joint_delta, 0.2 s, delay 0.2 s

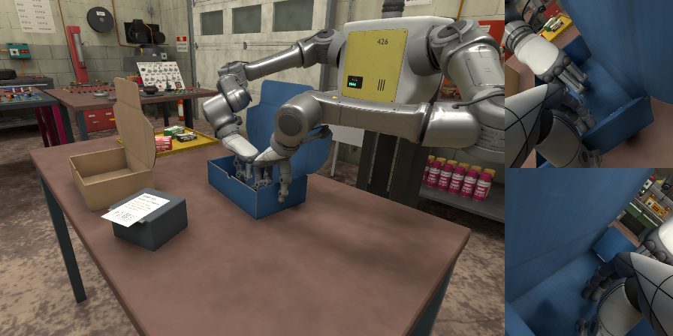R joints 63 39 -69 97 99 -58 -48, 577 -22 17, 0 1 -100, -30 95 1, 31, tips 15 27 132, 25 73 134, 7 77 134, -11 44 70. L joints 54 49 -59 108 83 -66 -25, 587 124 40, -1 14 -99, -4 99 14, 32, tips 15 -29 133, 26 -77 135, 7 -79 136, -11 -45 65. Torso joints 700. Base. Camera 988 640 383, -50 -78 -38, -84 54 1

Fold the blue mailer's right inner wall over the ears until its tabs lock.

R489495496490499505487507t499497501i500505501m500501501r500500500 L499504504501505501495484t497483495i499511497m499516493r500500499 T499 B500500500
